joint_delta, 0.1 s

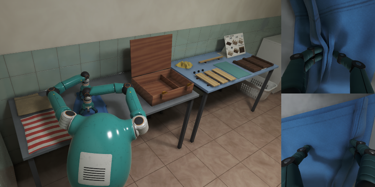R joints 140 16 -81 92 105 -83 -5, 352 170 22, 1 0 -100, -34 94 0, 104, tips 0 -57 146, 12 64 146, -12 64 146. L joints 110 68 -62 86 -89 99 -26, 592 248 20, -1 1 -100, 34 -94 -1, 26, tips 0 21 145, 12 -23 146, -12 -23 146. Torso joints 296. Base. Camera -950 -203 1153, 83 -1 -55, 4 -100 8

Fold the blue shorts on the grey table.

R501494499494500499499522t500482499i500523495m500522496 L499500500500500500500542t500525501i500479501m500479501
